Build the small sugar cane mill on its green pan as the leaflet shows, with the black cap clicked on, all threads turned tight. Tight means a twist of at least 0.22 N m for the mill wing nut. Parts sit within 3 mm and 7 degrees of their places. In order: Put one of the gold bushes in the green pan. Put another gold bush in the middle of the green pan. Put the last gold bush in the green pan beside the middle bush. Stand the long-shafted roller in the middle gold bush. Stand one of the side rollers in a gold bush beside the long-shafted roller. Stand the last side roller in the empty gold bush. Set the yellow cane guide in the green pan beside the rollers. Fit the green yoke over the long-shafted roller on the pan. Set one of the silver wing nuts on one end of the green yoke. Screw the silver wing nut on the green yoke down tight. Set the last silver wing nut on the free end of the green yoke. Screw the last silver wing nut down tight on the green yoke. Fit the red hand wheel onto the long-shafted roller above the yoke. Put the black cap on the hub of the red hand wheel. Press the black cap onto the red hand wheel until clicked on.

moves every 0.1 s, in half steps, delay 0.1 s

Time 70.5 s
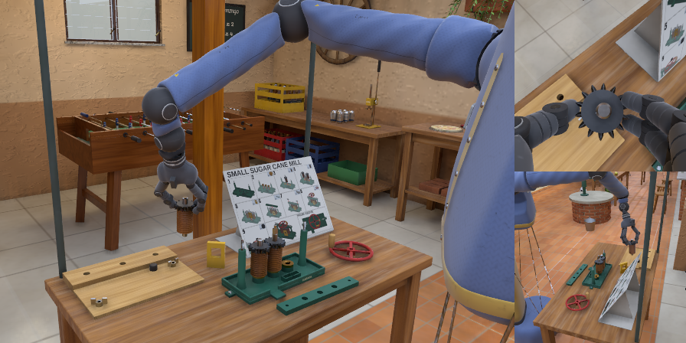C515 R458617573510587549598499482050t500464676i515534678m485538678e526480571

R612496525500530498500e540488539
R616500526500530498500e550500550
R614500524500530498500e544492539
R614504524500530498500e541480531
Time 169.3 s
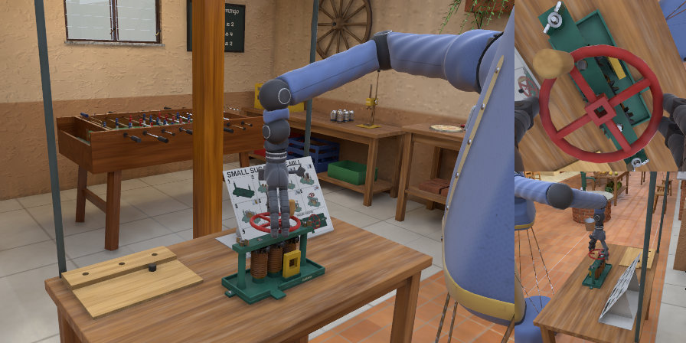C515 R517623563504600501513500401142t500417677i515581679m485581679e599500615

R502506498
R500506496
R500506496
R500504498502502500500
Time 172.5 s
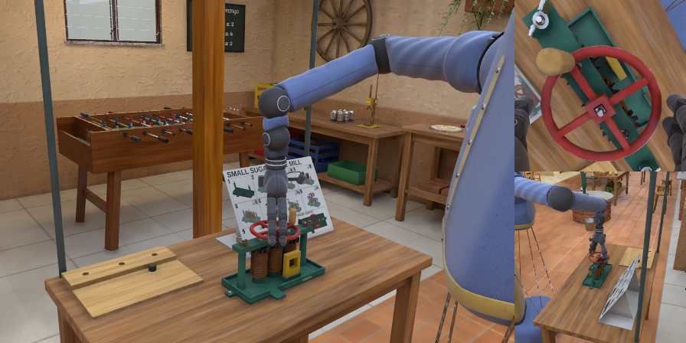C515 R517625563504600501505501400152t500408677i515590678m485591678e598501615

R502462498
R500470498
R500484496
hold
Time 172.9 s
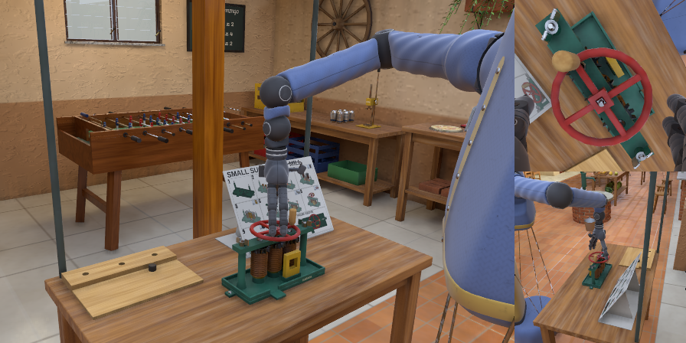C515 R517620563504600501504501400152t500408677i515590678m485591678e600499615

hold
hold
R488490497t500504500i500495500m500496500
R472484497502498502500t500512500i500487500m500488500e479480493
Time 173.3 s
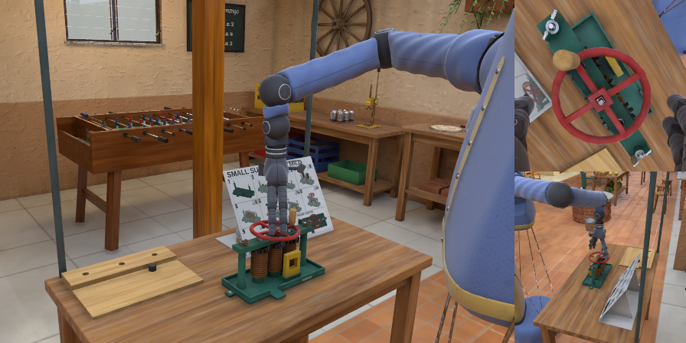C515 R517620563504600501504501400152t500408677i515590678m485591678e599498615

R452478496507488509500e469462490
R440478497512478516500t500510499i500488500m500489499e471468490
R438480499518468520500t500508499i500488500m500489499e481482494
R439490501521462525500t500507500i500488500m500489500
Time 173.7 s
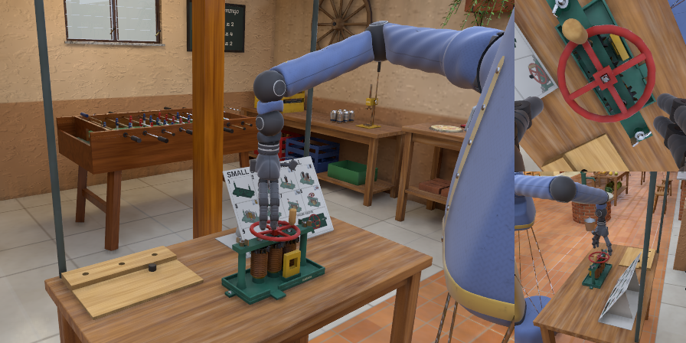C515 R506616563496600506515507401132t500421677i515575678m485576678e592492613

R437494501525458525500t500506500i500488500m500488500
R436498500527458523500t500506500i500488500m500487500e490526501
R432502500528456521500t500507500i500488500m500488500e484526498
R429508502528456519500t500508500i500488500m500488500
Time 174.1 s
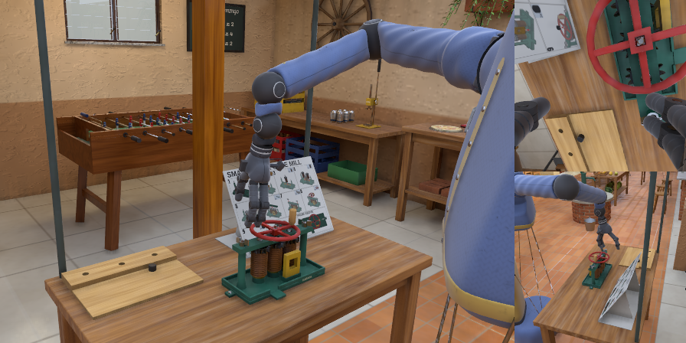C515 R492616564476595519540528413109t500429677i515560678m485561678e588494612

R425512501526454515500t500509500i500488500m500488500
R425516503527454509500t500509500i500488500m500488500
R421518503526452503500t500510500i500488500m500488500e461512487
R417520500524452499500t500510500i500488500m500488500
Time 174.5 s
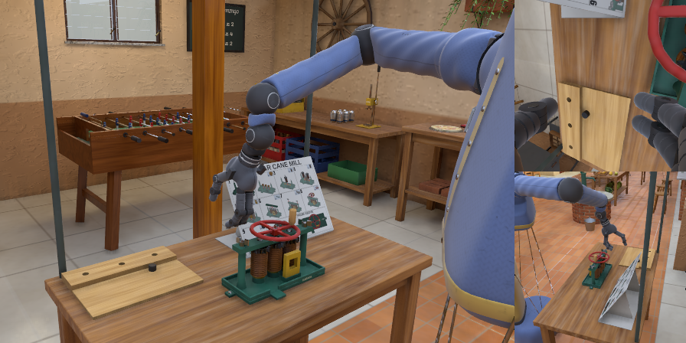C515 R476619566462588526563546437085t500440677i515546678m485548678e580497609

R415524500521450492500t500510500i500488500m500488500
R419528500518450486500t500510500i500488500m500488500
R421530501513452479500t500512500i500488500m500488500
R424530499509454475500t500512500i500495500m500489500e426500463
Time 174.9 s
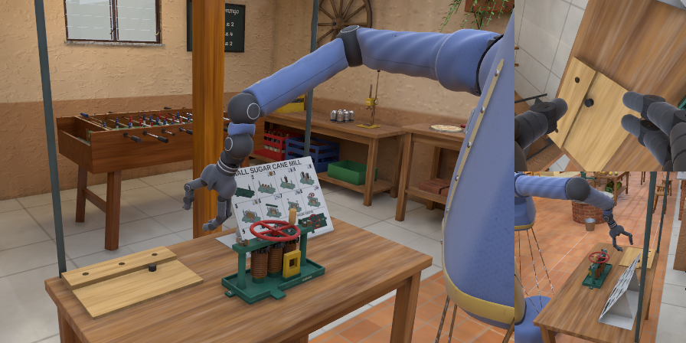C515 R458625566460588524583546470059t500452677i515533678m485534678e567498604

R428530497505454472500t500512500i500495500m500495500e422498459
R432532498502456470500t500512500i500496500m500496500e417502452
R438536499500458468500t500513500e410508443
R440538497496458467500t500504499i500496499m500495499e405514434
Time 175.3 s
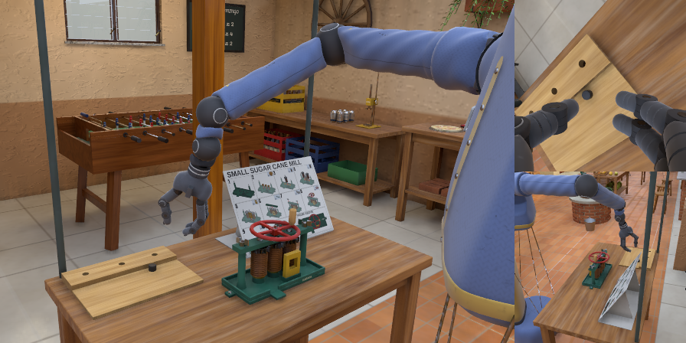C515 R442634567475596514597524504035t500468677i515525678m485526678e549498594

R442536497494458467500t500512496i500489497m500489497
R448536498492460467500t500504499i500498500m500498500
R452538496491464471500t500512497i500494498m500494498
R458536497493470475500t500498502i500506502m500506502e410554413
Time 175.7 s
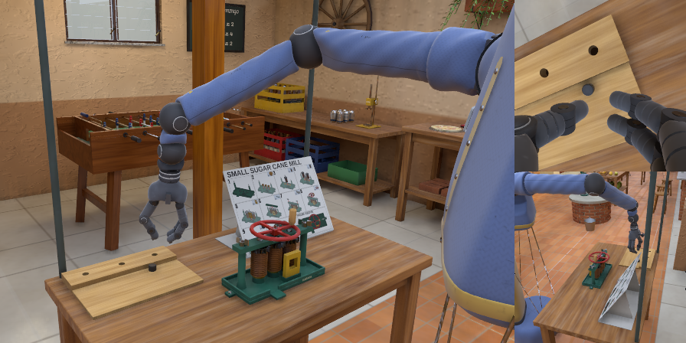C515 R431643566496600503595503531020t500477675i515520677m485520677e529502577

R466530496496482485500i500505501
R476522495499492494500
R490508499
hold
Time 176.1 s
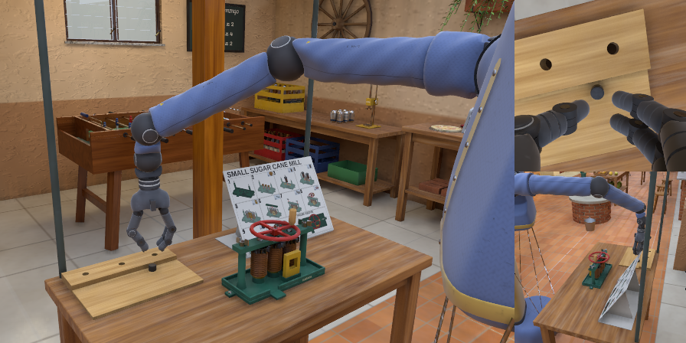C515 R425648566503600501592497540027t500475676i515524678m485524678e520508568

hold
hold
R500516496
R499534494
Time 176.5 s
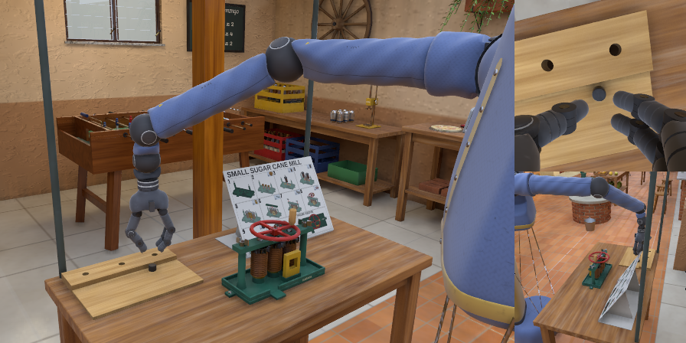C515 R425648566503600501592497540028t500474676i515524678m485524678e520509568

R501554494
R498558496
R502554496
R502536498
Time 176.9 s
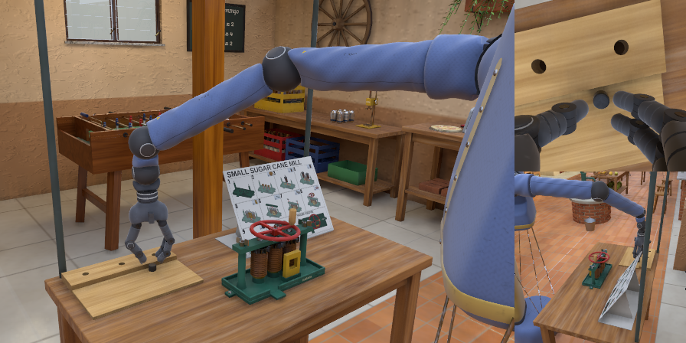C515 R425661565503600501592497540028t500474677i515524678m485525678e518518564

R502516498
hold
hold
Rt500504500i500495500m500495500
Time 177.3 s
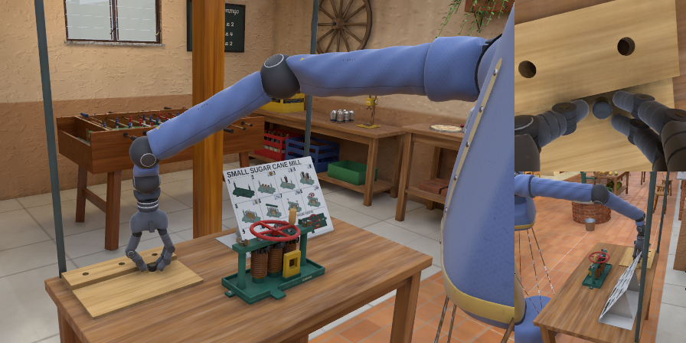C515 R425663566503600501592497539027t500475676i515524678m485525678e518520564

hold
Rt500504500m500494500
Rt500504500i500495500m500494500
Rt500504500i500495500m500494500
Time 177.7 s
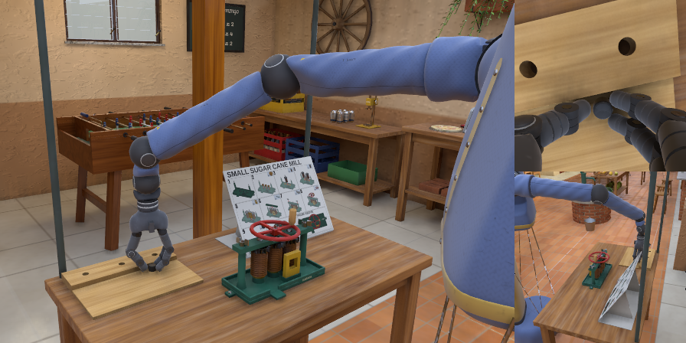C515 R425664565503600501592497539019t500478676i515520678m485519678e518520564

Rt500504500m500494500
Rt500499500i500495500m500499500
Rt500504499i500497499m500497499
Rt500508497i500494498m500494497
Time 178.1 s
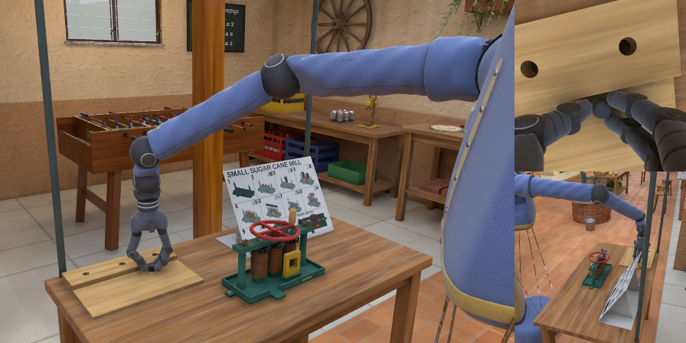C515 R425663566503600501592497539015t500479677i515517679m485516679e518519564

Rt500513495i500493496m500491496
hold
Ri500492497m500491497
hold
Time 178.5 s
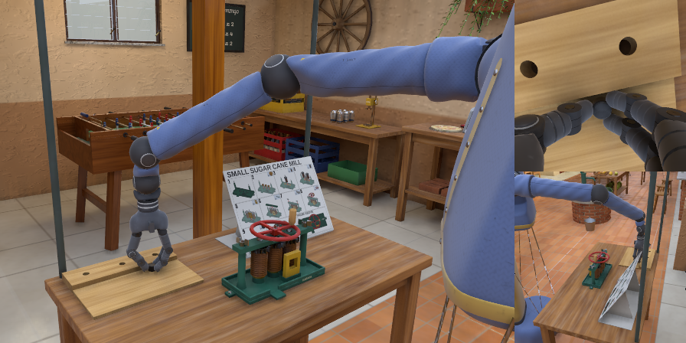C515 R425664566503600501592497539012t500481676i515516677m485515678e518520564

Ri500491497
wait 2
R508484497
R516470498502500502500
R532458500505502511500
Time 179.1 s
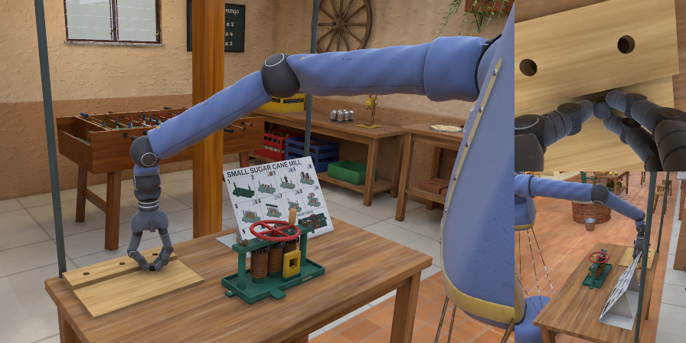C515 R426661566502600502592497539012t500481676i515516678m485515678e519517567

R551454498508506521500
R565448498513510530500
R571446496514512534500
R575446495514514536500
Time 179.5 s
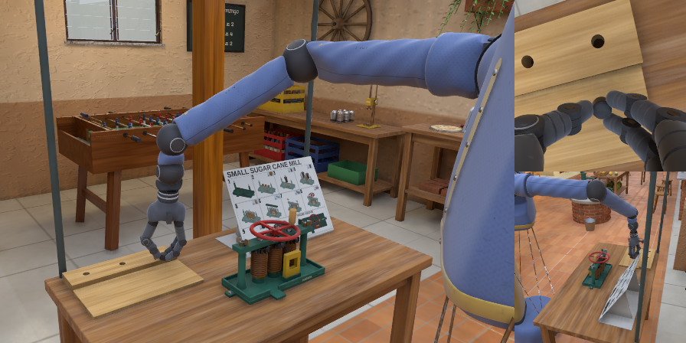C515 R440650566480597512593515533012t500481676i515516678m485515678e539507586

R585442494514516536500
R593438493512516534500e606478571
R599438494509516529500e604476561
R601440496505516523500
